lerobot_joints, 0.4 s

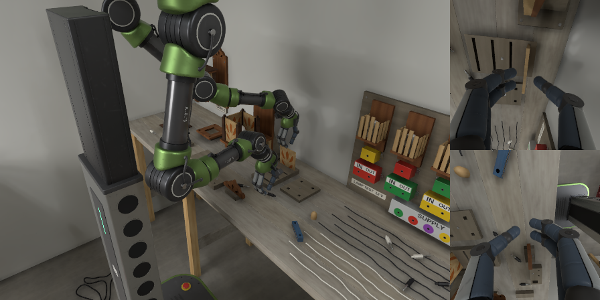R joints -11 -23 114 -10 -51 -165, 380 -179 949, 1 0 -100, -100 0 -1, 15, tips 0 -17 145, 12 15 146, -12 15 146. L joints -21 36 43 -20 -42 -148, 694 16 955, 0 0 -100, 100 0 0, 28, tips 0 23 146, 12 -22 146, -12 -22 146. Torso joints 824. Base. Camera -337 -934 1711, 50 71 -50, 81 -59 -3
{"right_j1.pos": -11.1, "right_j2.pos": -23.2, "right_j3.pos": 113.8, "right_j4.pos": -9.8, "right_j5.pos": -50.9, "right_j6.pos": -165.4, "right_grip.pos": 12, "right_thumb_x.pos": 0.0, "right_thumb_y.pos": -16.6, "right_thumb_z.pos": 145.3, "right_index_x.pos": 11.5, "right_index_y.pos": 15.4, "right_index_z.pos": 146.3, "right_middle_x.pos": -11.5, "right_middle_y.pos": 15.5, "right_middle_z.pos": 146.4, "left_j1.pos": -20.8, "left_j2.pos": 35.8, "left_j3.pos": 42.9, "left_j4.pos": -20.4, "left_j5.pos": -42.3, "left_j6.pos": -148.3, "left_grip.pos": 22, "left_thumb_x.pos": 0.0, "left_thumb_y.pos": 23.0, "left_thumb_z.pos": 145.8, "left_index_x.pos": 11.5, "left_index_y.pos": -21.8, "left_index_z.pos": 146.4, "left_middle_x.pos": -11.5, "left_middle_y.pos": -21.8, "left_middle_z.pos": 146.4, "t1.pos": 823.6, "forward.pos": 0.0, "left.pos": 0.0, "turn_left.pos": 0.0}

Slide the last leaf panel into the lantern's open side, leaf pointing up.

{"right_j1.pos": -11.1, "right_j2.pos": -23.2, "right_j3.pos": 113.8, "right_j4.pos": -9.8, "right_j5.pos": -50.9, "right_j6.pos": -165.4, "right_grip.pos": 12, "right_thumb_x.pos": 0.0, "right_thumb_y.pos": -16.0, "right_thumb_z.pos": 145.3, "right_index_x.pos": 11.5, "right_index_y.pos": 15.3, "right_index_z.pos": 146.2, "right_middle_x.pos": -11.5, "right_middle_y.pos": 15.3, "right_middle_z.pos": 146.3, "left_j1.pos": -20.9, "left_j2.pos": 41.1, "left_j3.pos": 27.3, "left_j4.pos": -25.8, "left_j5.pos": -32.8, "left_j6.pos": -141.6, "left_grip.pos": 9, "left_thumb_x.pos": 0.0, "left_thumb_y.pos": 12.5, "left_thumb_z.pos": 145.8, "left_index_x.pos": 11.5, "left_index_y.pos": -14.9, "left_index_z.pos": 146.4, "left_middle_x.pos": -11.5, "left_middle_y.pos": -13.7, "left_middle_z.pos": 146.4, "t1.pos": 823.6, "forward.pos": 0.0, "left.pos": 0.1, "turn_left.pos": 0.0}
